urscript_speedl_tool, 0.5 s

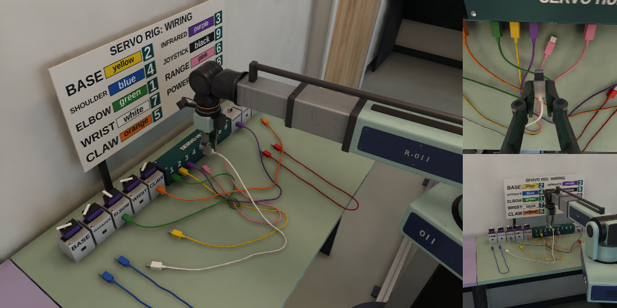R -58 684 820, 0 100 -1, 53 0 85, 15. Base. Camera 1608, 0 65 76, 100 -1 0

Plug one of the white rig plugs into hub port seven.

speedl(in_tool([0.049, 0.193, 0.093, 0.00, -0.01, 0.09]), a=5)
rq_move(255)
set_base([0.000, 0.000, 0.000])
